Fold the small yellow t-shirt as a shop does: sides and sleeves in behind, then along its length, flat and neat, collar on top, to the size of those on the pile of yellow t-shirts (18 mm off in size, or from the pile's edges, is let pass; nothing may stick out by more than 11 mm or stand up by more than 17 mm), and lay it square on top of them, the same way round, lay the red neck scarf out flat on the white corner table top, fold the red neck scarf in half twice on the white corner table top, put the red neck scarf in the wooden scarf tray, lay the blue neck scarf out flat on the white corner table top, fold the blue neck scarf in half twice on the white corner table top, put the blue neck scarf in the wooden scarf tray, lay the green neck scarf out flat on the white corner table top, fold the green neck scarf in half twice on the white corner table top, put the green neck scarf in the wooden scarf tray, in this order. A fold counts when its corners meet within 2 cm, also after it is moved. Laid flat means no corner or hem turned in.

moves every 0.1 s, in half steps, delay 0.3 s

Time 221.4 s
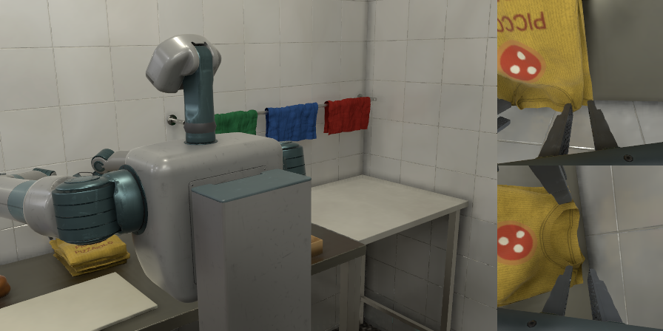C512 R355642677471591529471463588028e455574627 L326644654486586549423521440027e344571537

hold
hold
R504500496
hold
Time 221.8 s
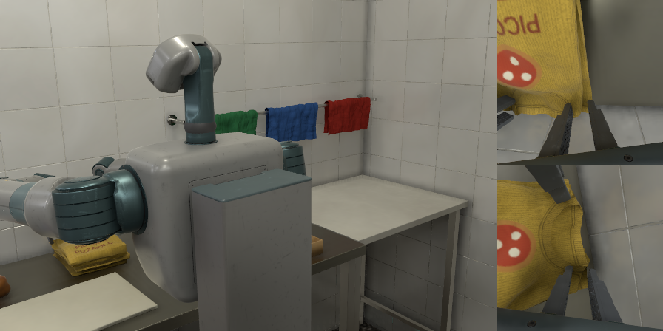C512 R354648678471591529474463589028e454577626 L326648654486586548423521440027e345573537

hold
hold
L504498498
hold
R506496496
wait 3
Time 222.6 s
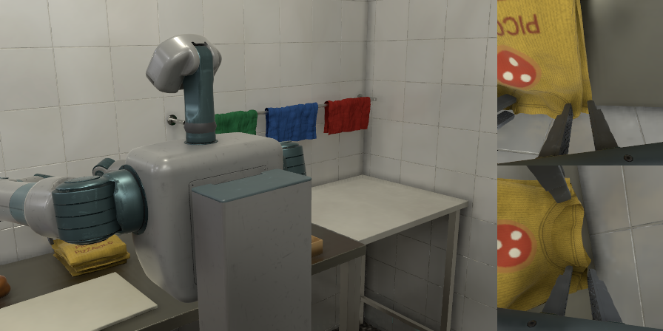C512 R354649678471591529474463589028e453578625 L326648654486586549423521440027e345574538

R504500496500500500497 L504498498500500500497
R503502494500500500493 L504498500500500500494
R505504494 L506500499
R505502494500500500497 L506500499500500500497
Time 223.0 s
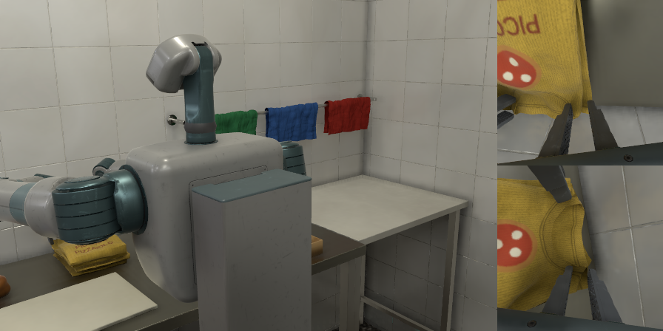C512 R355649677471591529474463589028e454578626 L326648654486586549423521440027e345574538

R505502494 L506500499
R505500492500500500497 L506498499500500500497
L506498499
R505500494500500500497 L506496499500500500497
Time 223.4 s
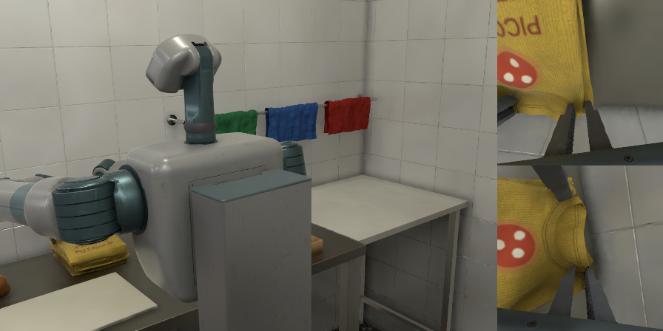C512 R355650677471591529474463589018e454579626 L327649655486586548423521440018e346574538

R505500494 L506496499
R505500494500500500494 L506496501500500500494
R505500492500500500494 L508496501500500500494
R505500492 L508496501
